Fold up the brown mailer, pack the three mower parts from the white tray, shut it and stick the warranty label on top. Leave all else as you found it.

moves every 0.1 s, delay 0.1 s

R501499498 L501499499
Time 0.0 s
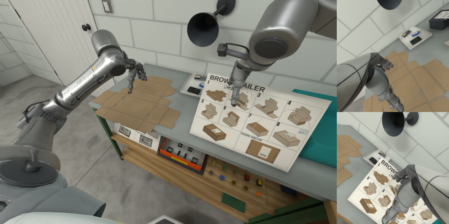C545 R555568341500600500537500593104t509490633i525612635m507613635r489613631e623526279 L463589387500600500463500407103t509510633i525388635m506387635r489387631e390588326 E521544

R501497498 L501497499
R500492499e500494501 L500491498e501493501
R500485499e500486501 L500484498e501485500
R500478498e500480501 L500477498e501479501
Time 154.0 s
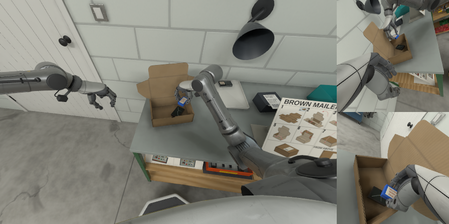C552 R516636377501600499418501557031t515527634i525573635m506574635r489547560e575629300 L426620355500600500413500451034t514475634i525424636m507424635r489457572e359536276 E487551

R495499499501498501500t499524493
Rt499524493
Rt499524493m500489497
Rt499524493
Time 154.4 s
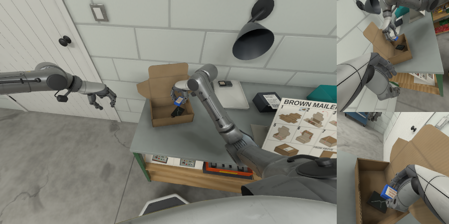C552 R515636377500600500417500556031t515527634i525573635m506574635r489547560e574630300 L426620355500600500413500451034t514475634i525424636m507424635r489457572e359536276 E487551

Rt499524493
R501500500t499524493m500489496
Rt499524493
Rt499524493
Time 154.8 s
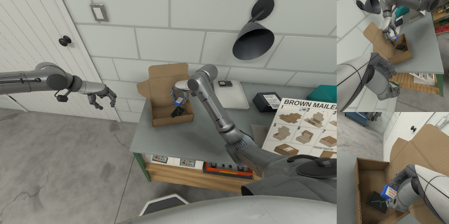C552 R515636377500600500417500556031t515527634i525573635m507574635r489547560e574630300 L426620355500600500413500451034t514475634i525424636m507424635r489457572e359536276 E487551

Rt499524493
Rt499524493
R501502499t499524493
R501517499t499524493i499488497
R501533500t499524493
R501540499t499524493
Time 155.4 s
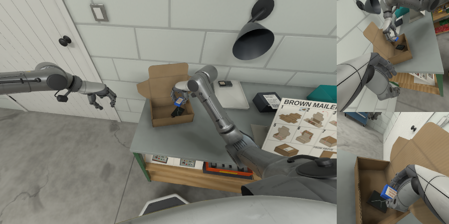C552 R515644377500600500417500556031t515527634i526573635m507574635r489547560e575631297 L426620355500600500413500451034t514475634i525424636m507424635r489457572e359536276 E487551

R501538499t499524493
R500530499t499524493
R500520499t499524493
R500510499t499524493
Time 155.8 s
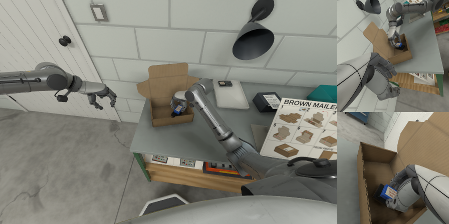C552 R515656377500600500417500556031t515527634i526573635m507574635r489547560e575634292 L426620355500600500413500451034t514475634i525424636m507424635r489457572e359536276 E487551

R501503499t499523493
Rt499524493
Rt499524493
Rt499518495i499491498m500492497
Rt499506499i500497499m500497499
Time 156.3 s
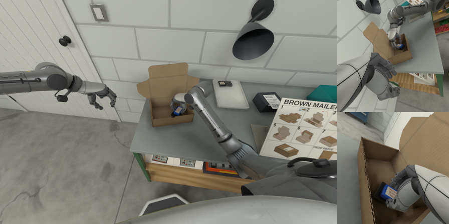C552 R515658377500600500417500556031t515527634i526573635m507574635r489547560e575635292 L426620355500600500413500451034t514475634i525424636m507424635r489457572e359536276 E487551

Rt500499500i500501500m499500500
Rm500501500
Ri500501500m500501500
Rt500500499i500501500m500501500
Rt500498500i500503500m500503500
Rt499496500i500505500m500505500r500499503
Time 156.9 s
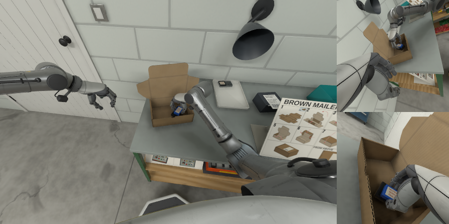C552 R515658377500600500417500556035t514524634i526575636m507576635r489547560e575635292 L426620355500600500413500451034t514475634i525424636m507424635r489457572e359536276 E487551

R500499499m500504500r500497506
Rt500499500r500497507
R500495499r500498507
R500477499
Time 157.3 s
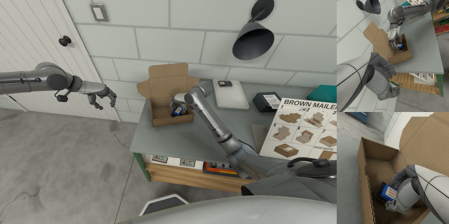C552 R515657377500600500417500556043t514521634i526580636m507580635r489543568e575634292 L426620355500600500413500451034t514475634i525424636m507424635r489457572e359536276 E487551

R502457499m500499500r500500503e498492517
R505448499500502500500
R511451498499504500500
R528467495499509500500
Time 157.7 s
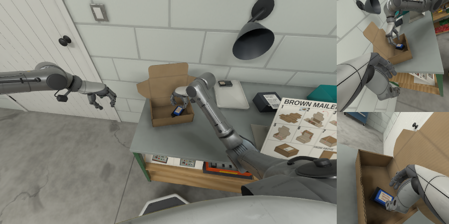C552 R517640377500600501419500558042t514522634i526580636m507579635r489543571e575631298 L426620355500600500413500451034t514475634i525424636m507424635r489457572e359536276 E487551

R544483493500515500500
R552494491500518500500
R553498491500518500500e518506478
R553500493500518500500e516506478
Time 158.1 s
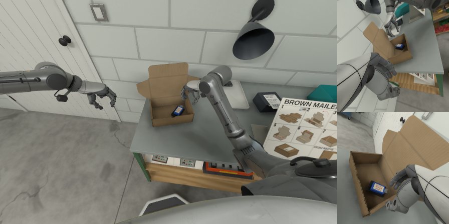C552 R537634374499600501435499576042t514522634i526580636m507579635r489543571e584632291 L426620355500600500413500451034t514475634i525424636m507424635r489457572e359536276 E487551

R551501495500518500500e515505479
R548502498501518500500e512504482
R545503504503518501500
R537506516505516502500
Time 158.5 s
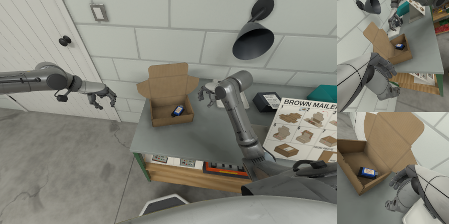C552 R556634373499600502455498589042t514522634i526580636m507579635r489543571e589635282 L426620355500600500413500451034t514475634i525424636m507424635r489457572e359536276 E487551

R531508528508514502500
R528508536509512502500
R528507540510510502500
R529506542511508501500
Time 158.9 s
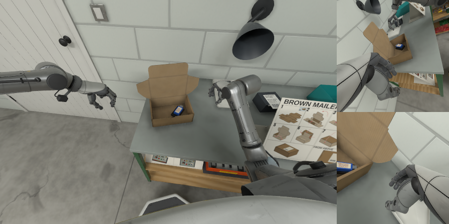C552 R569637386496599513474487596042t514522634i526580636m507579635r489543571e589635282 L426620355500600500413500451034t514475634i525424636m507424635r489457572e359536276 E487551

R530506542511507501500
R530506542510507501500
R530505542510507501500
R529505542511507500500
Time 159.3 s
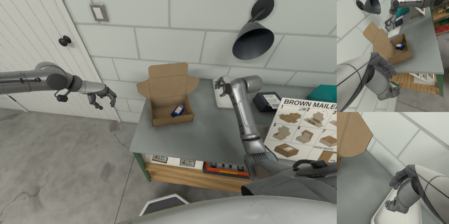C552 R584640407496596528486471595042t514522634i526580636m507579635r489543571e588632288 L426620355500600500413500451034t514475634i525424636m507424635r489457572e359536276 E487551

R530504542511507500500
R530505541510507501500
R529505541510507501500
R529505542511507500500
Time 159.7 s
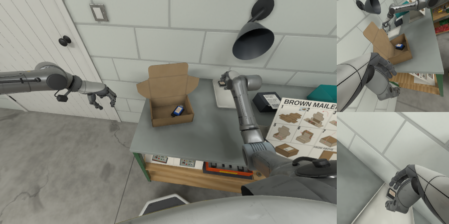C552 R597643425498591541496459591042t514522634i526580636m507579635r489543571e587627298 L426620355500600500413500451034t514475634i525424636m507424635r489457572e359536276 E487551

R527504539510506500500
R517502524507504500500
hold
hold
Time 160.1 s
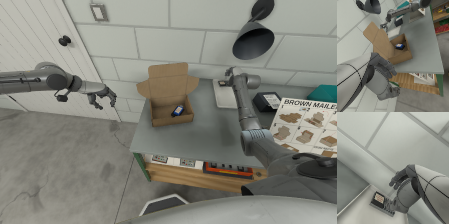C552 R605644436500587550501450587042t514522634i526580636m507579635r489543571e586622305 L426620355500600500413500451034t514475634i525424636m507424635r489457572e358536276 E487551

hold
R500499499
hold
R500503505t500503500i499496500m500496500
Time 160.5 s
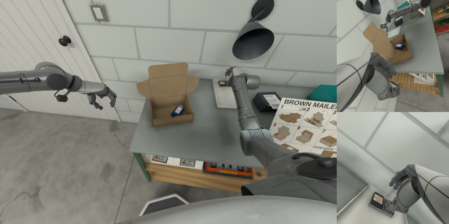C552 R605644436501587550501450587042t514522634i526580636m507579635r489543571e586622305 L426620355500600500413500451034t514475634i525424636m507424635r489457572e359536276 E487551

R501511514t501504500i499494500m500495500
R502517519t501504500m500495500
R502518520t501504500i500497500
R501517515t500505499i500497499m500497499
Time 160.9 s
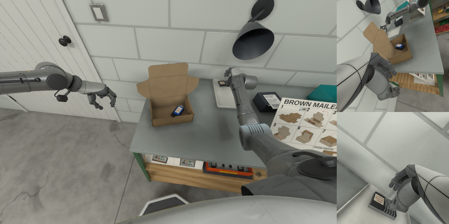C552 R606651444500587550501450587032t515526634i525574636m507574635r489543571e585616313 L426620355500600500413500451034t514475634i525424636m507424635r489457572e359536276 E487551

R500514507500501500500t500499500i500499500m500500499
R500510498t499500500m500499500
R499505490t500505499i500497499m500497499r500500499
R498504485t500509498i500494498m500494498r500500497
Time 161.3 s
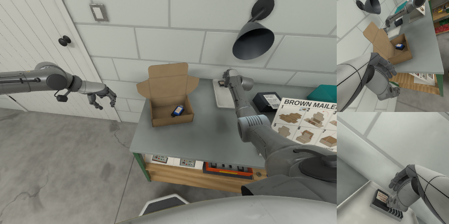C552 R606655445501587550501450587025t516532633i525573635m507573635r489543571e584615314 L426620355500600500413500451034t514475634i525424636m507424635r489457572e359536276 E487551

R498502483t499494502i500501501m500502501r500500501
R499500486t498490503
Rt498487503i500504501r500500502
Rt498490502m500501500
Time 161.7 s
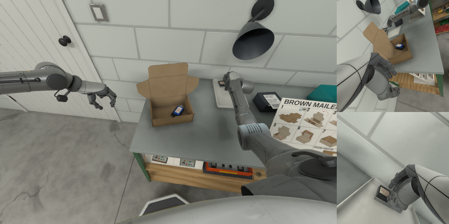C552 R605656440501587550502450587030t515527635i525573636m507573636r489543572e584620309 L426620355500600500413500451034t514475634i525424636m507424635r489457572e359536276 E487551

R499499499t500499500
Rt500502500
R501495497498500500500t501503499
R504488494493500500500
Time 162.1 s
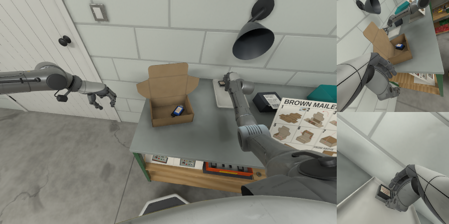C552 R605656439501587549502451587031t515527635i525573635m507573635r489543572e584620308 L426620355500600500413500451034t514475634i525424636m507424635r489457572e359536276 E487551

R508487491489501500500
R510493488485502500500
R511500486483502501500
R512501486482501500500
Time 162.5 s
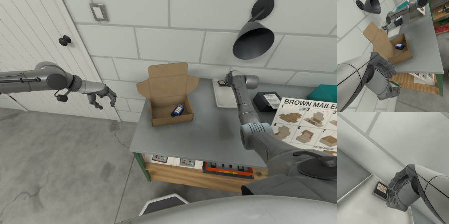C552 R609654435501594533503467594030t515527634i525573635m507573635r489543572e587616311 L426620355500600500413500451034t514475634i525424636m507424635r489457572e359536276 E487551

R510501489486501500500
R504499494493501500500
R500499497
hold
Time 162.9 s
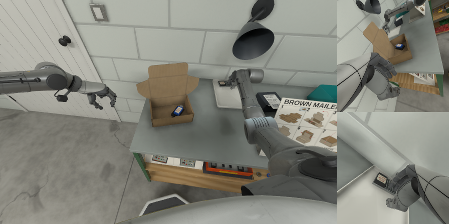C552 R612655431501598517505483598030t515527634i525573635m507573635r489543572e589613313 L426620355500600500413500451034t514475634i525424636m507424635r489457572e358536276 E487551

hold
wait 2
R499498498
hold
hold
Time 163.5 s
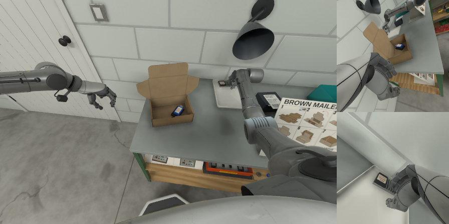C552 R612654431501598518505482598030t515527634i525573635m507573635r489543572e589613313 L426620355500600500413500451034t514475634i525424636m507424635r489457572e359536276 E487551

hold
Rt500503500i501505501m500501500
Rt503516500i502524500m500514504r500499507
Rt508543492i503551491m500537504r499507533
Rt513563476i502566476m499569490r495550556
Rt513560466i501550474m498569476r493606529
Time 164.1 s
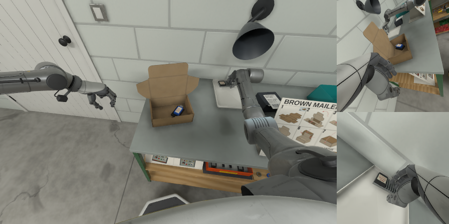C552 R612654431501598517505482598035t520556631i528613632m507601640r488545596e589613313 L426620355500600500413500451034t514475634i525424636m507424635r489457572e359536276 E487551

Rt508535475i500524482m498544477r493596501
Rt503512490i500508492m499516488r496554480
Ri500502499m499502499
Rt499497501i501495506m500478514r501492506
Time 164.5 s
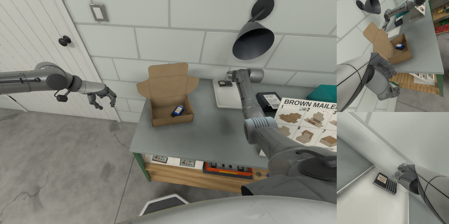C552 R612654431501598518505482598037t530602604i529651609m505659617r481649612e589613313 L426620355500600500413500451034t514475634i525424636m507424635r489457572e359536276 E487551

Rt499494500i502480516m500417514r504442519
Rt498486499i503475517m501390472r507398490
Rt498488498i502477513m501419435r506409447
Rt498490501i500487507r504454440
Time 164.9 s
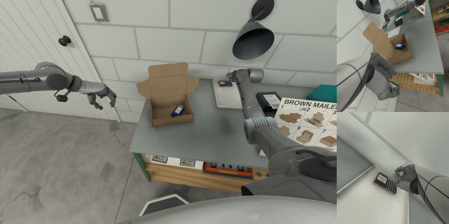C552 R612654431501598517505483598000t528593603i531629626m505554612r487562618e589613313 L426620355500600500413500451034t514475634i525424636m507424635r489457572e359536276 E487551

Rt499494501i500493503m500498475r501492466
Rt500497500
Rr500501494
R499502502499500500500t500499501m500500497r500502495
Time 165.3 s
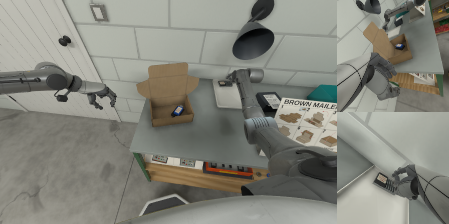C552 R612654431501598517505482598000t527586602i531618631m505543572r489539567e589613313 L426620355500600500413500451034t514475634i525424636m507424635r489457572e359536276 E487551

R499508509498500501500t500499500
R499511513498500501500
R500511510498500500500r500500499
R500509505
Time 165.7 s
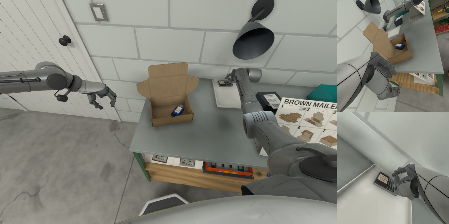C552 R612659435500599514505486599000t527585602i532619631m505543570r489541564e587606320 L426620355500600500413500451034t514475634i525424636m507424635r489457572e359536276 E487551

R500507501
R500505499
hold
Ri499499501
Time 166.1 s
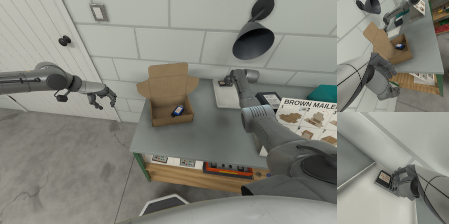C552 R612662436500599514505486599000t527585602i532619630m505543570r489541563e586605321 L426620355500600500413500451034t514475634i525424636m507424635r489457572e358536276 E487551

hold
hold
R499500494
R498501489
R498501485
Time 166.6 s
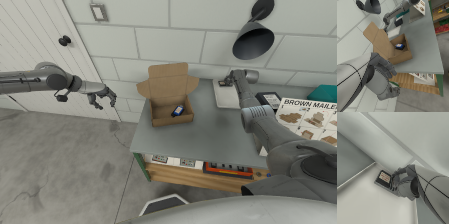C552 R612663434500599514505486599000t527585602i531619631m505543570r489541563e586608319 L426620355500600500413500451034t514475634i525424636m507424635r489457572e359536276 E487551

R498500484
R498499483i500498501
R498499483e500513488
R499499484e499511489
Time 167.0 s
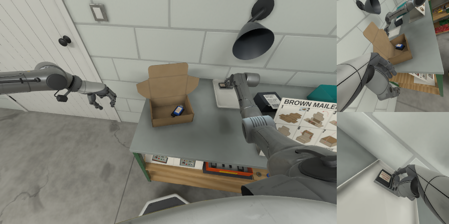C552 R611663428501599514505486599000t527585602i531618631m505543570r489541563e588615311 L426620355500600500413500451034t514475634i525424636m507424635r489457572e358536276 E487551

R498499484i501499500e500511489
R498499483
R498497485
R498486493498500500500
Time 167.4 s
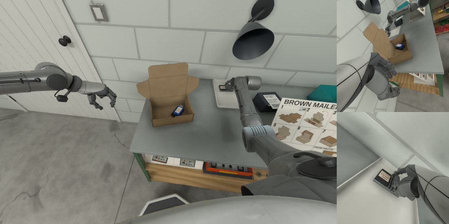C552 R610663422501599514505486599000t527585602i531618631m505543570r489541563e588621305 L426620355500600500413500451034t514475634i525424636m507424635r489457572e359536276 E487551

R497474503496500500500
R491464514494501500500i500501500
R486463518493501500500
R489474512495501500500
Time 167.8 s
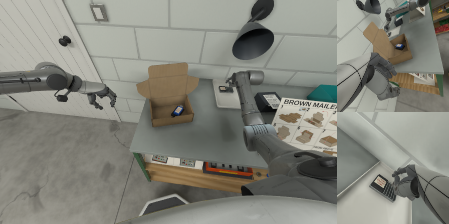C552 R607650426500600507506493600000t527585602i532619631m505543570r489541563e587614313 L426620355500600500413500451034t514475634i525424636m507424635r489457572e359536276 E487551

hold
hold
hold
hold
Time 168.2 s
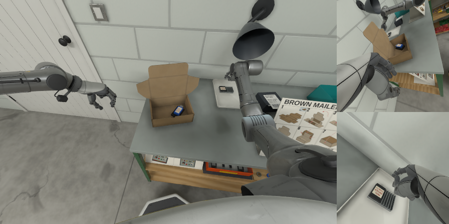C552 R606648427500600505506495600000t527585602i532619631m505543570r489541563e587612315 L426620355500600500413500451034t514475634i525424636m507424635r489457572e358536276 E487551

Rt498493508i499499500m500499503
Rt493471526i497497502m500498522r500500502
Rt487442533i495495503m500528555r500501504
Rt485419522i495493503m501563559r500501505
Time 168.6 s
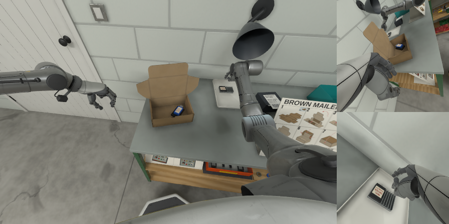C552 R606648427500600505506495600006t520557627i529616633m505543598r489541565e587612315 L426620355500600500413500451034t514475634i525424636m507424635r489457572e359536276 E487551

Ri497496502m501561538r500501505
Rt494462497m501537509r500502504
Rt498484496m501518500r500502503
Rt499492498
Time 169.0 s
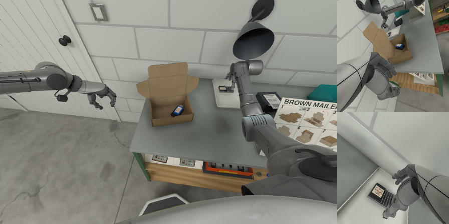C552 R606648427500600505506495600097t509495634i526613635m506604635r489543570e587612315 L426620355500600500413500451034t514475634i525424636m507424635r489457572e359536276 E487551

hold
R500500500t501504500i500499500m500497500
R498509504498502501500t501509501i500495500m500492500
R497518507496504501500t502511500i500492500m500490500
